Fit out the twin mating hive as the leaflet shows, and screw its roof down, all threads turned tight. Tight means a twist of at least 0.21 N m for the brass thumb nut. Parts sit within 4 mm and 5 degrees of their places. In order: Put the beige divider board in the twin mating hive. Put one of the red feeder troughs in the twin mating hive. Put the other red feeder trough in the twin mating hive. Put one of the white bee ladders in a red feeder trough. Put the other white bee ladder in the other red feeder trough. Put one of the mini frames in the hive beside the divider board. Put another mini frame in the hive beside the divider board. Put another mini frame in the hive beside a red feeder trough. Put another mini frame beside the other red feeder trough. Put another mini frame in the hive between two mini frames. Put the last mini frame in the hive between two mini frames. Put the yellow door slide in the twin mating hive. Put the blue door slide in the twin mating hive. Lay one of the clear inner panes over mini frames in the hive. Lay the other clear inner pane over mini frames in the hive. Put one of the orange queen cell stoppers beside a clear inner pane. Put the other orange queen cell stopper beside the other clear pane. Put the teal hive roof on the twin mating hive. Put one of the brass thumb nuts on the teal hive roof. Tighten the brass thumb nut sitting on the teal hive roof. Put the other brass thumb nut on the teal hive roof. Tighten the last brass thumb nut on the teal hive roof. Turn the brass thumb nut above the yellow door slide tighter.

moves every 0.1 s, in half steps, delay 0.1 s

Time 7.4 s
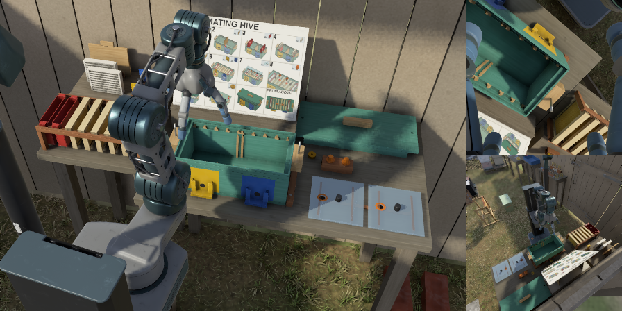C545 R476726516500600500405500532160t500407658i593500658m500593658r407500658e451678451

hold
R500496500
R500490500e500490500
R500488500e500486500
R500492500e500490500
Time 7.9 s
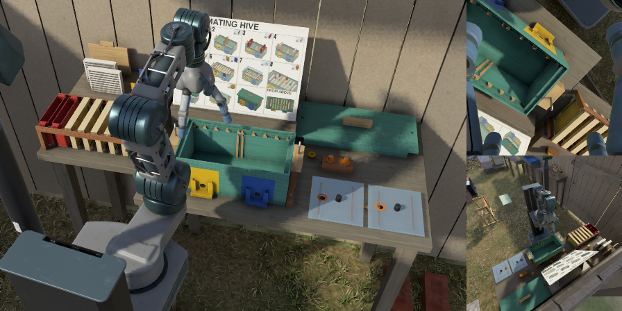C545 R476725516500600500405500532160t500407658i593500658m500593658r407500658e451678451

hold
hold
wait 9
R470504500500504500500t500504500i496500500m500496500r504500500
R438508504500508500500t500512500i488500500m500488500r512500500
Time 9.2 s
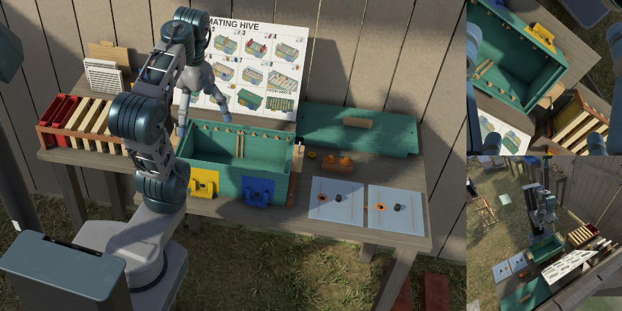C545 R476724516500600500405500532160t500407658i593500658m500593658r407500658e451676451

R411510507500510500500t500512500
R400510508500512500500t500511499i489500499m500489499r511500499
R395512508500512500500t500511499i490500499m500490499r510500499
R394512506500514500500t500512500i489500500m500489500r511500500
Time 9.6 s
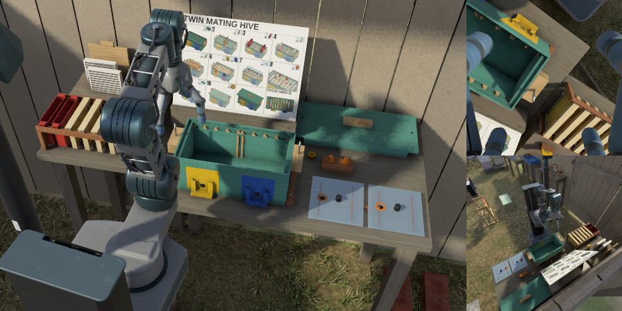C545 R460726518500600500408500539141t500420658i581500658m500581658r419500658e446678448

R394512506499514502500t500513500i488500500m500488500r512500500
R394512506500512503500t500513500i488500500m500488500r512500500
R394512506500512503500t500512500i488500500m500488500r512500500
R398512507500512500500t500512500i488500500m500488500r512500500e471494513
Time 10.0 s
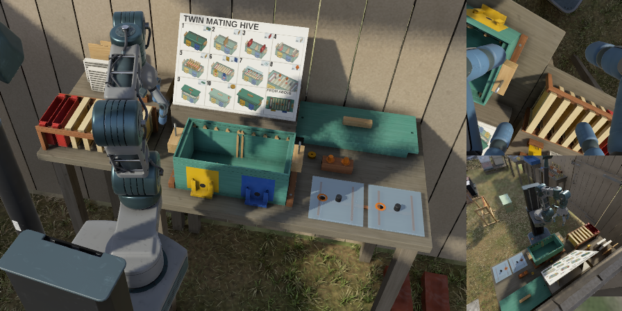C545 R437729519500600500412500548112t500436657i567500657m500567657r433500657e441678449

R411510507500510500500t500512500i488500500m500488500r512500500
R432506505502508501500t500512500i488500500m500488500r512500500
R463502503t500512500i488500500m500488500r512500500
R487500501500502500500t500512500i488500500m500488500r512500500
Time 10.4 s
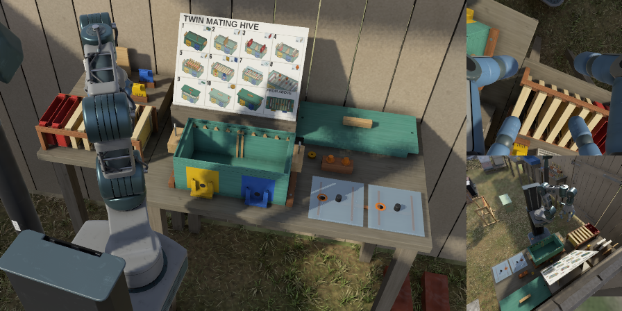C545 R418731521500600500416500554082t500452657i553500658m500553658r447500658e436676451

Rt500512500i488500500m500488500r512500500
Rt500512500i488500500m500488500r512500500
Rt500511500i488500500m500488500r512500500
Rt500505500i488500500m500488500r512500500
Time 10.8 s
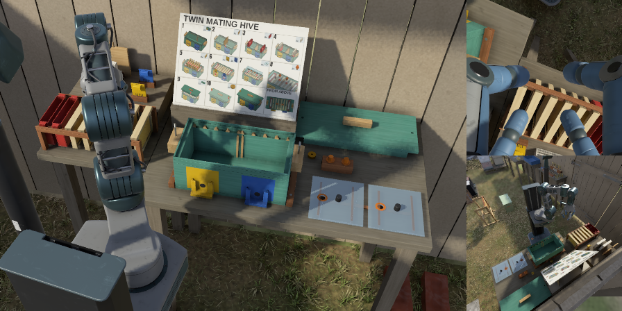C545 R416731521500600500417500555053t500467657i539500658m500539658r461500658e436676452

Ri498500499m500498499r502500499
Rt500509496i488500495m500488495r512500495
Rt500501500i497500500m500497500r503500500
Rt500507497i487500496m500487496r513500496 B499500496
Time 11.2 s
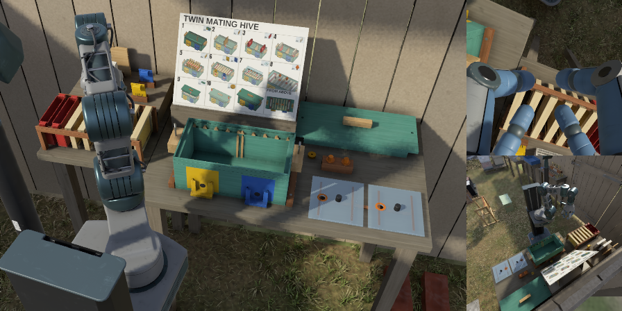C545 R416731521500600500417500555035t500474657i529500656m500529656r471500656e436676452

Rt500512494i479500490m500479490r521500490 B498500489
Rt500498501i502500501m500502501r498500501 B496500482
Rt500500501i498500500m500498500r502500500 B495500475
R503500500t500491505i512500507m500512507r488500507 B494500469
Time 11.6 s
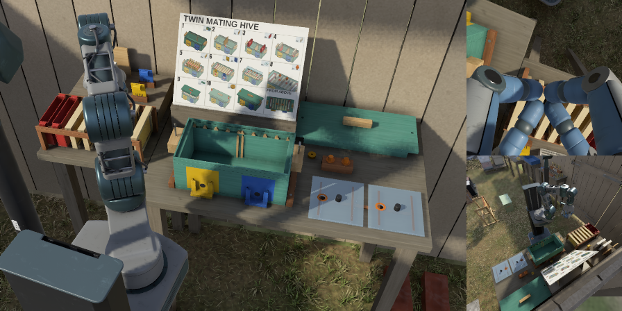C545 R419731520500600500418500558011t500484653i513500651m500513651r487500651e436676451

B492500463
Ri507500503m500507503r493500503 B491500458
B490500453
B489501448
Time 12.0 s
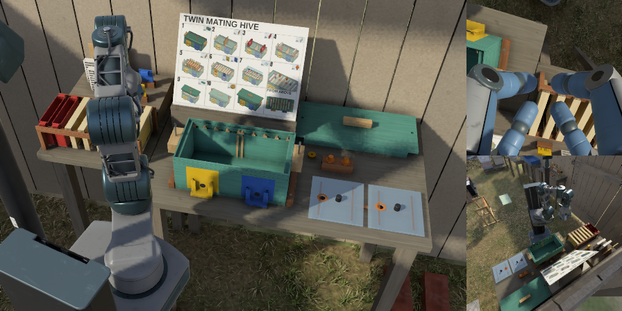C545 R430731519500600500425500566030t500475658i524500657m500524657r476500657e439676448

B488501442
B487501438
B486501435
B485501431
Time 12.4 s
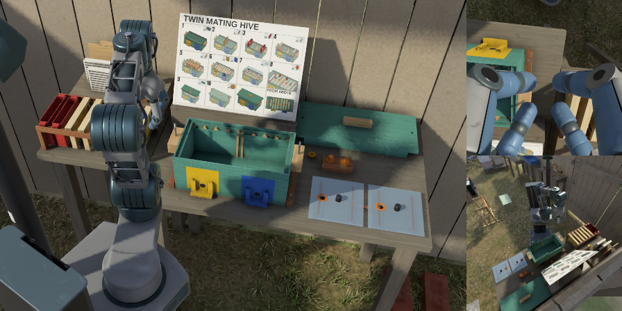C545 R446731513500600500438500579031t500475658i525500657m500525657r475500657e443676442

R501500498 B484501427
B483501424
B483501422
B483501420
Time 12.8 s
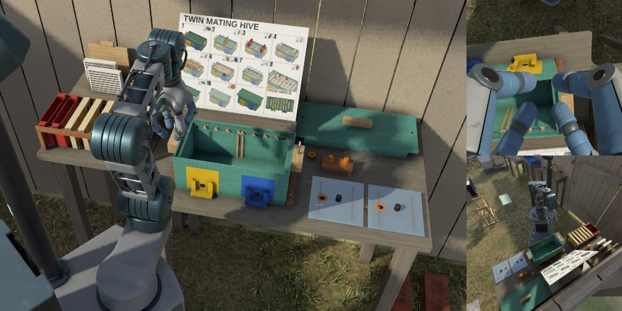C545 R465731502500600500457500590031t500475658i525500657m500525657r475500657e445676434

B483501418
B483502417
B482502417
B482502419
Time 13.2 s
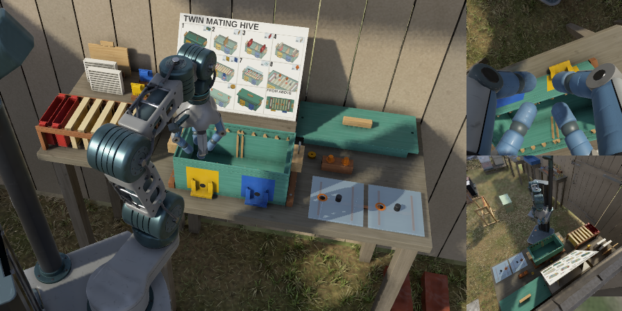C545 R482731485500600500482500598031t500475658i525500657m500525657r475500657e446676424

B483502420
B483502421
B483502423
B484502425
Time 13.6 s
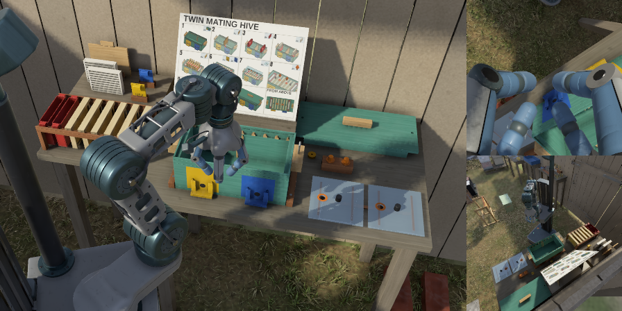C545 R495731465500600500507500600031t500475658i525500657m500525657r475500657e444676414

B485502428
B485502431
B486501435
B487501439
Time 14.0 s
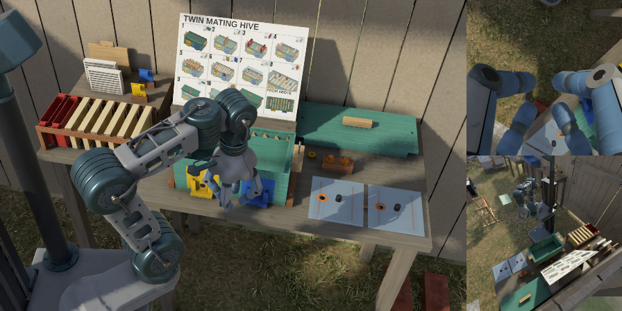C545 R502731443500600500530500595031t500475658i525500657m500525657r475500657e441676406

B488501443
B489501447
B490501453
B491501458
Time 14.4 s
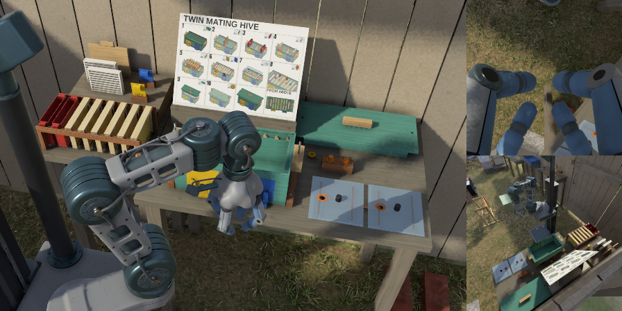C545 R503731426500600500546500589031t500475658i525500657m500525657r475500657e437676400

B493501464
B494501470
R502500501 B495501475
B496501481
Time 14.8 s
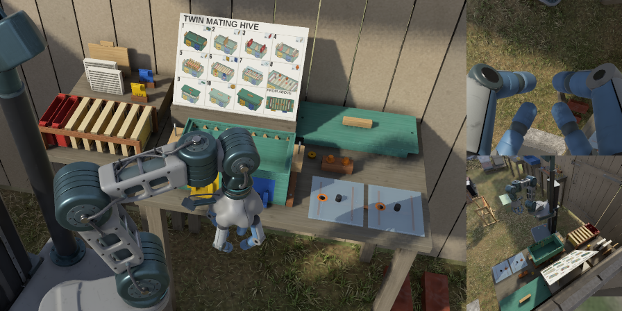C545 R503731415500600500556500583031t500475658i525500657m500525657r475500657e434676397

B498501488
R499500502
B497501498
B491501499
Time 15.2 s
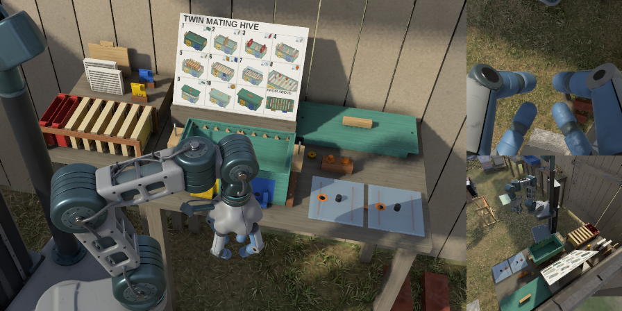C545 R502731412500600500559500580031t500475658i525500657m500525657r475500657e433676396

B484501501
B478501504
B471501506
B465500507
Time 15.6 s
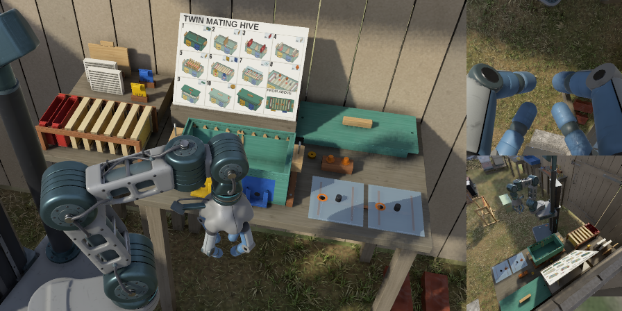C545 R496731413500600500561500579031t500475658i525500657m500525657r475500657e426676398

B459500508
B453500507
B448499506
B443499507
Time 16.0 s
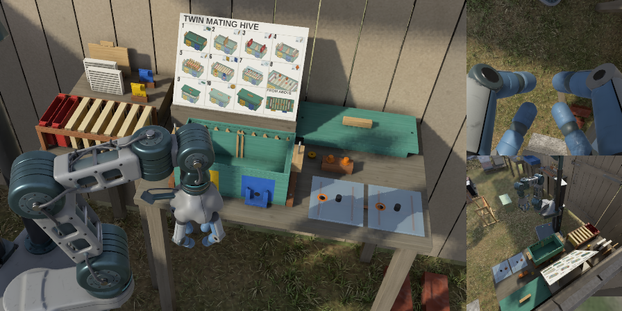C545 R480731420500600500561500579031t500475658i525500657m500525657r475500657e410676405

B440499505
B437499504
B434499503
B431499503
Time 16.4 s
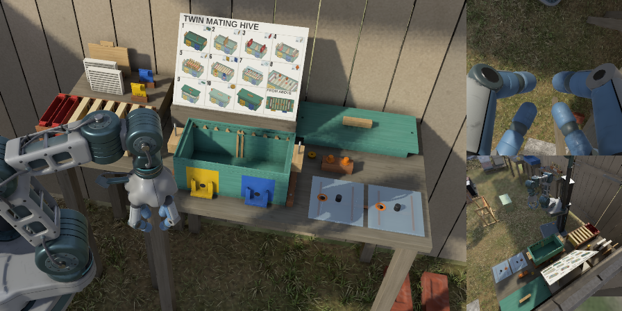C545 R455731430500600500560500580031t500475658i525500657m500525657r475500657e385676416

B430498502
B430498501
B431499498
B431499497
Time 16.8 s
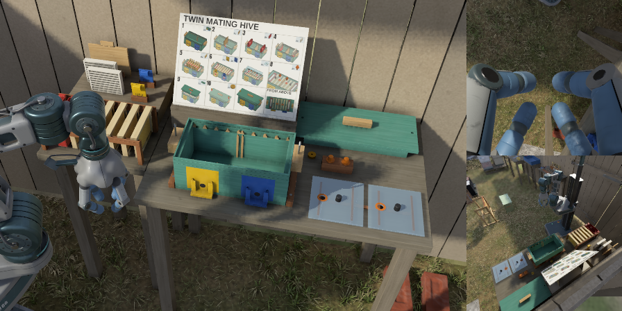C545 R425731443500600500560500580031t500475658i525500657m500525657r475500657e356676428

B433499498
B435499498
B438499498
B442499498
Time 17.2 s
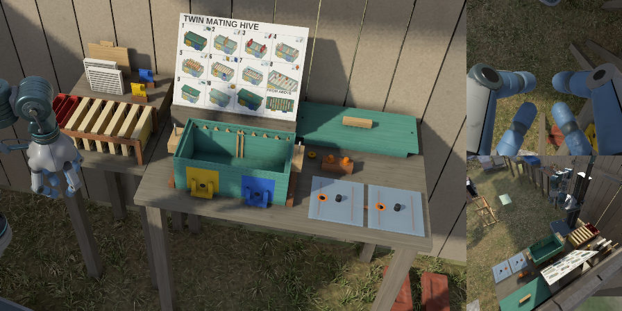C545 R397731454500600500560500580031t500475658i525500657m500525657r475500657e328676439

B446499497
B450500497
B456500497
B462500499
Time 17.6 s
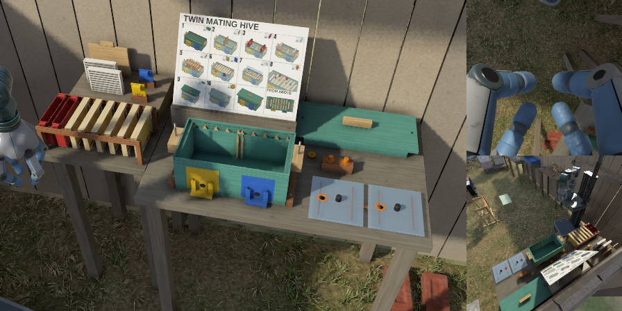C545 R374731463500600500560500580031t500475658i525500657m500525657r475500657e305676448

R503500500 B467499500
B474499500
B481500498
B488500498
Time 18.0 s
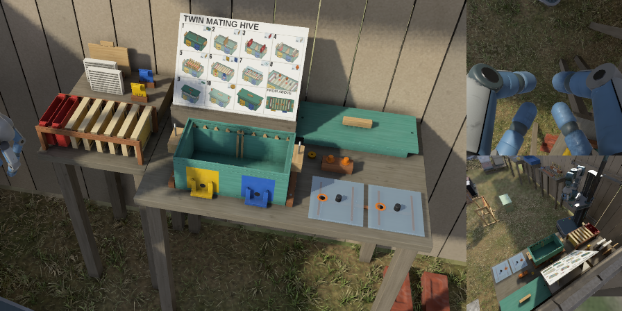C545 R360731469500600500560500580031t500475658i525500657m500525657r475500657e291676454

B495500500
B502500506
B511500515
B520500528
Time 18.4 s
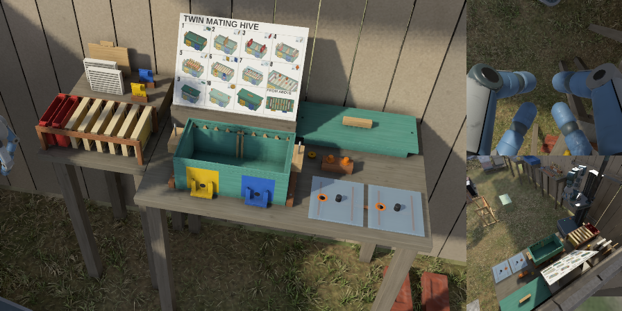C545 R358731469500600500560500580031t500475658i525500657m500525657r475500657e288676454

B529501540
R502500501 B537501550
B544502557
R502502501 B549503564
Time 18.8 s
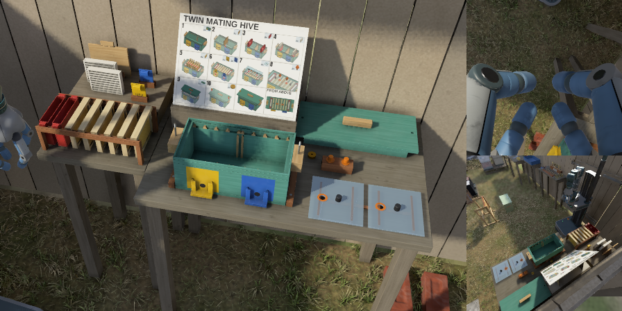C545 R367731476500600500552500586031t500475658i525500657m500525657r475500657e300676454

B554504571
B558504573
B560505575
B561505577
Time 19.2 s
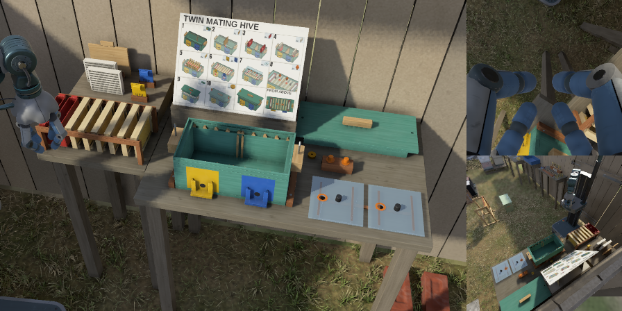C545 R383731494500600500533500595031t500475658i525500657m500525657r475500657e322676457

B561505575
B559505571
B556504568
B552504562
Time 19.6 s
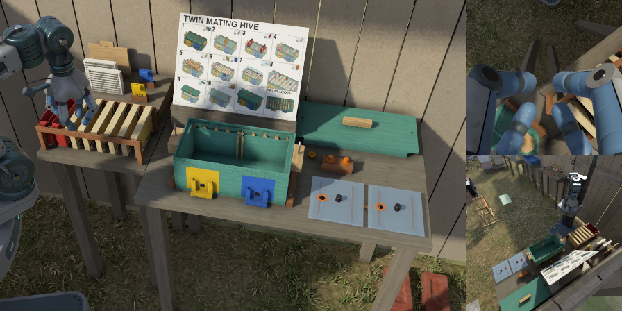C545 R397731516500600500509500600031t500475658i525500657m500525657r475500657e345676467

B546503555
B539503547
R498498499 B532502537
B524502527
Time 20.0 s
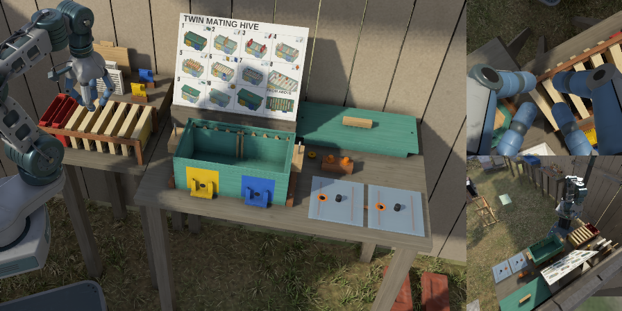C545 R404731535500600500491500600031t500475658i525500657m500525657r475500657e362676477

R501500498 B515501516
R501500496 B506501507
R500498497
hold
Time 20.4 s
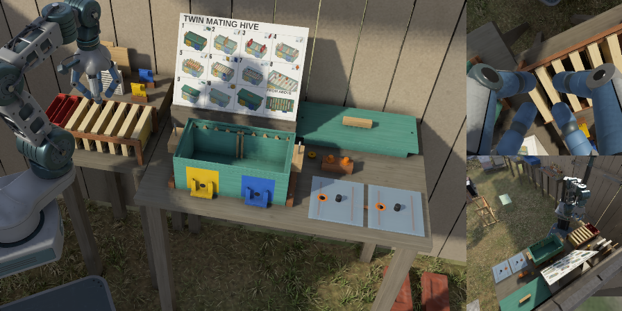C545 R406732542500600500485500599032t500475658i525500657m500525657r475500657e368676482

hold
hold
hold
hold
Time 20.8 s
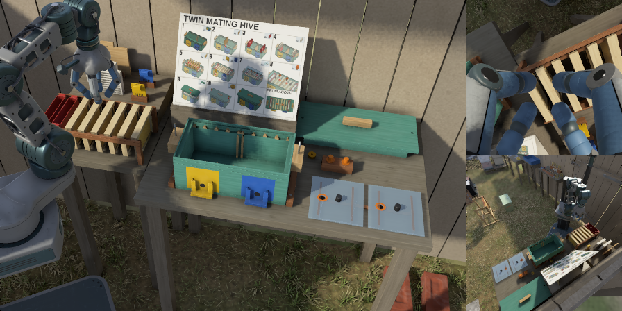C545 R406731542500600500485500599032t500475658i525500657m500525657r475500657e367676481

hold
hold
B501500501
B508500509
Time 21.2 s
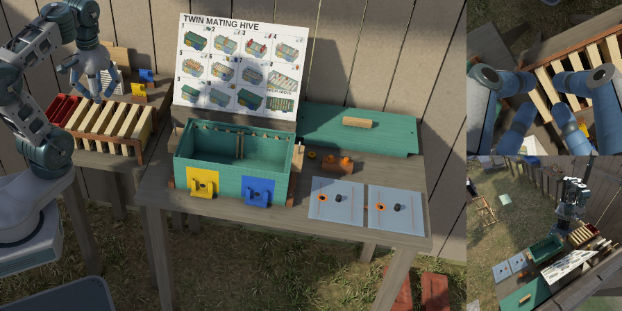C545 R405731542500600500485500599032t500475658i525500657m500525657r475500657e367676482

B522500525
B536501540
R504502505 B546502549
B550502553
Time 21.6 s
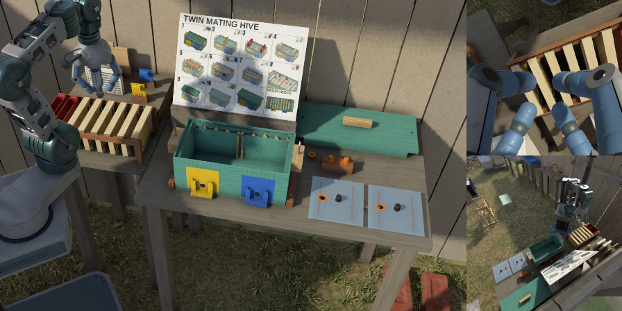C545 R406731551500600500477500597032t500475658i525500657m500525657r475500657e373676487

B548502550
B539501542
B525500527
B509500510
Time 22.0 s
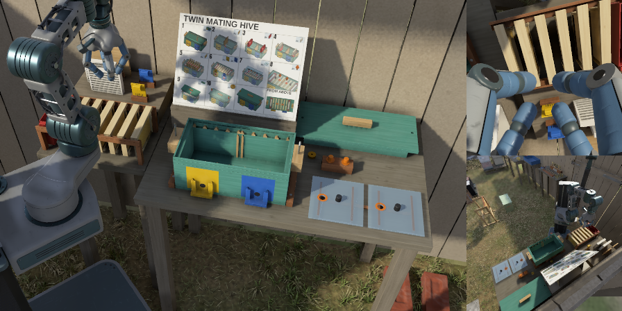C545 R409731570500600500462500592032t500475658i525500657m500525657r475500657e386676502

R499498494
hold
hold
hold
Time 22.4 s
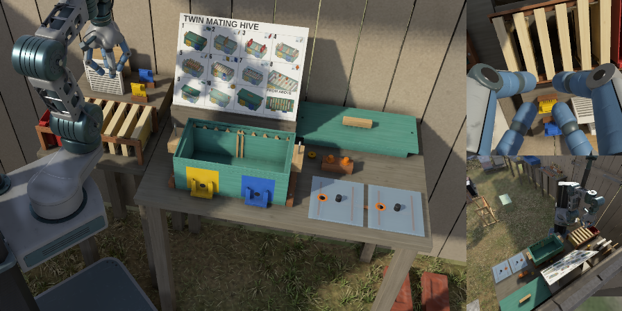C545 R409731572500600500461500592032t500475658i525500657m500525657r475500657e387676504

hold
hold
hold
hold
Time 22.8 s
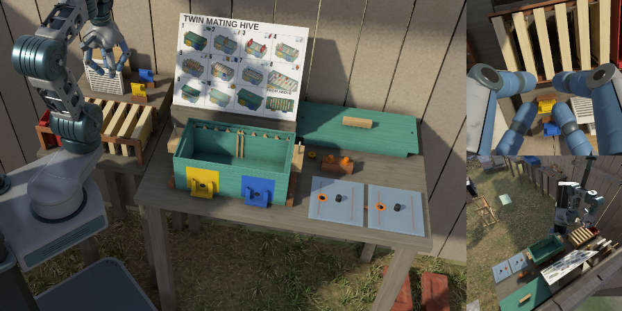C545 R409731572500600500460500592032t500475658i525500657m500525657r475500657e387676504

R499500504
R492506531500498500500
R483514564500496500500
R477520589504494498500
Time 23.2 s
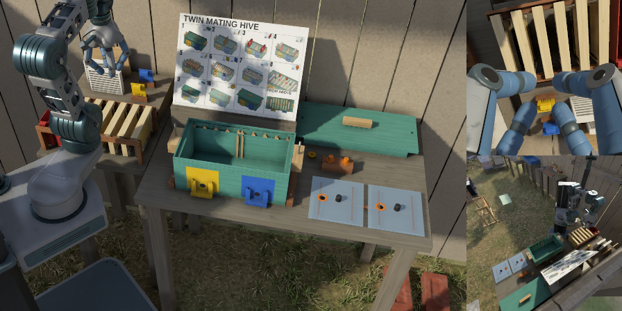C545 R408732574500600500460500592032t500475658i525500657m500525657r475500657e388676506

R473522602508492499500
R470522605508492499500
R472522606508492499500
R471522608507492498500
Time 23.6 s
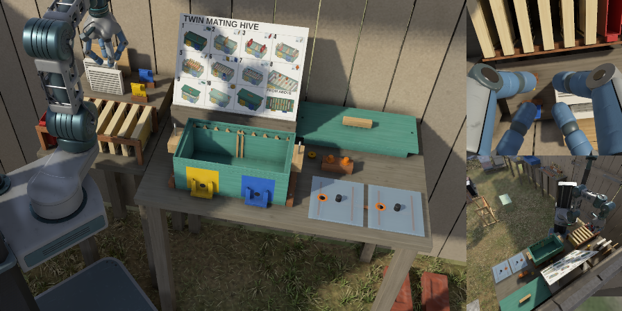C545 R403736595501600503455498589032t500475658i525500657m500525657r475500657e389674522

R471522608507494498500
R471524608508494499500
R472522606508492499500
R472522606508492499500
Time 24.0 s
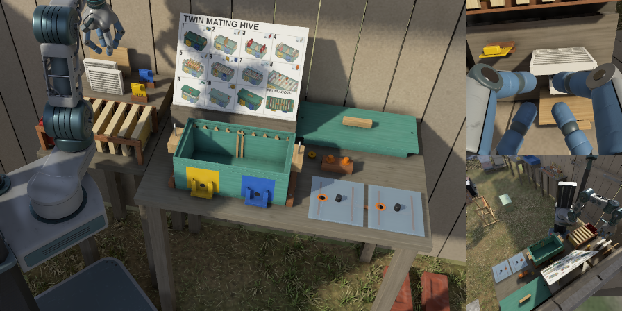C545 R397741618502600506451495587032t500475658i525500657m500525657r475500657e389676542

R473522604507492498500
R477520592506494499500
R480514575506496499500
R489506542506498499500
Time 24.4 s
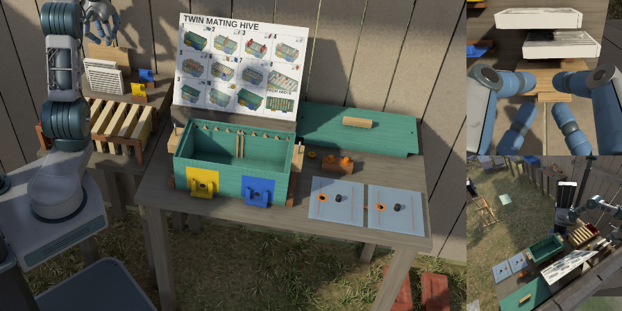C545 R391746639502600510446493584032t500475658i525500657m500525657r475500657e386685561

R497502515
R502498501
hold
R502504501
